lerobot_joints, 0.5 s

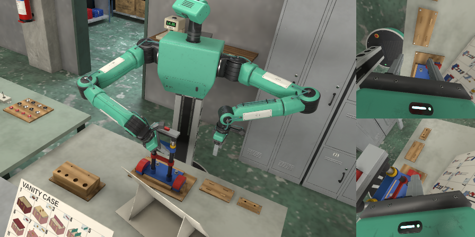R joints 73 27 -84 90 -67 63 -61, 554 38 284, -28 64 -72, 92 40 -1, 0. L joints 92 63 -113 135 75 -74 -28, 387 259 240, 0 -1 -100, 98 -21 0, 60. Torso joints 715. Base. Camera 1537 269 1141, -82 -16 -55, -26 96 10
{"right_j1.pos": 73.4, "right_j2.pos": 27.1, "right_j3.pos": -84.2, "right_j4.pos": 90.2, "right_j5.pos": -67.2, "right_j6.pos": 62.7, "right_j7.pos": -61.0, "right_grip.pos": 0, "left_j1.pos": 92.1, "left_j2.pos": 62.9, "left_j3.pos": -113.2, "left_j4.pos": 135.4, "left_j5.pos": 75.3, "left_j6.pos": -73.8, "left_j7.pos": -27.6, "left_grip.pos": 54, "t1.pos": 715.0, "forward.pos": 0.0, "left.pos": 0.0, "turn_left.pos": 0.0}

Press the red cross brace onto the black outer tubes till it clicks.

{"right_j1.pos": 59.8, "right_j2.pos": 29.2, "right_j3.pos": -78.5, "right_j4.pos": 81.2, "right_j5.pos": -53.5, "right_j6.pos": 74.3, "right_j7.pos": -90.1, "right_grip.pos": 0, "left_j1.pos": 92.1, "left_j2.pos": 62.8, "left_j3.pos": -113.2, "left_j4.pos": 135.3, "left_j5.pos": 75.3, "left_j6.pos": -73.8, "left_j7.pos": -27.7, "left_grip.pos": 54, "t1.pos": 715.0, "forward.pos": 0.0, "left.pos": 0.0, "turn_left.pos": 0.0}
